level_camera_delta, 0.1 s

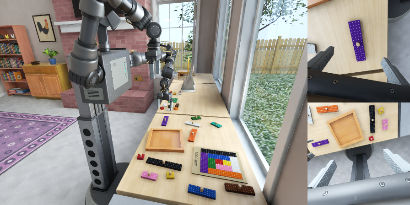R 0 174 847, 0 100 0, -24 0 -97, 110. L 69 528 1207, -2 100 -2, -81 0 59, 110. Base. Camera 1382, -1 37 93, 100 4 0

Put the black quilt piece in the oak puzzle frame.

R500501500 L503499503502503498500 B500500500
